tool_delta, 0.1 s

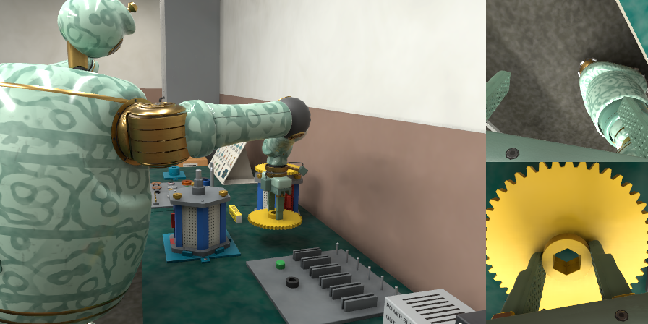R 105 391 1135, 0 100 1, 39 0 -92, 44. L -514 164 1276, -1 100 0, 83 1 -55, 110. Base. Camera 487, 0 20 98, 100 -1 0

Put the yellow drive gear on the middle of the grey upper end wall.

R500500453500499500490 L500500500 B500500500
